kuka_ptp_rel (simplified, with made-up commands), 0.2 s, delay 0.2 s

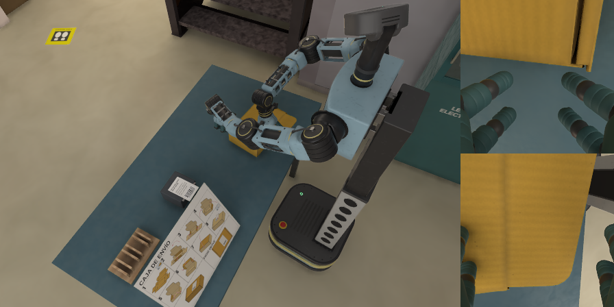R joints 66 13 -98 91 81 -81 -102, 332 17 903, -26 0 -97, -97 -2 26, 112, tips 18 -67 131, 19 66 131, -19 65 132, -19 -67 131. L joints 58 4 -73 34 78 -65 -71, 565 39 850, -3 -31 -95, 6 95 -31, 40, tips 18 28 131, 19 -28 131, -19 -28 131, -19 28 131. Torso joints 817. Base. Camera -34 831 2121, 32 -43 -84, -83 -55 -4

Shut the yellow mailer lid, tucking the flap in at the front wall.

R: PTP_REL {A1 -0.08, A2 -0.21, A3 0.36, A4 -1.62, A5 0.56, A6 -0.25, A7 -0.81}
R: GRIP(65.7)
R: SET_thumb({thumb_x 0.2, thumb_y 18.3, thumb_z 2.8})
R: SET_index({index_x 0.0, index_y -27.0, index_z 2.9})
R: SET_middle({middle_x 0.0, middle_y -28.0, middle_z 2.4})
R: SET_ring({ring_x 0.0, ring_y 28.1, ring_z 2.9})
L: PTP_REL {A1 -0.46, A2 1.13, A3 -0.20, A4 2.51, A5 -0.55, A6 -0.07, A7 1.47}
